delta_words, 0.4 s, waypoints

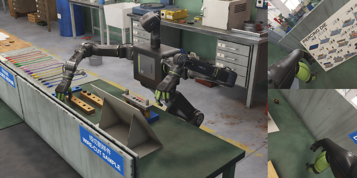R -432 840 1722, 1 100 -1, -44 0 -90, 48, tips 15 15 124, 23 78 126, 7 79 125, -10 40 66, -22 39 60. L 128 700 1410, 0 100 0, 75 0 66, 31, tips 15 -24 124, 23 -70 126, 6 -70 125, -10 -40 66, -21 -39 59. Base. Camera 939, -1 41 91, 100 3 0

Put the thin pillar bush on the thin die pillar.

R left 123 down 43 near 5 cw 16 open 1t500500500i500500500m500500500r500500500l500500500 L right 0 close 1t500500500i501500500m500500500r500500500l500500500 B500500500
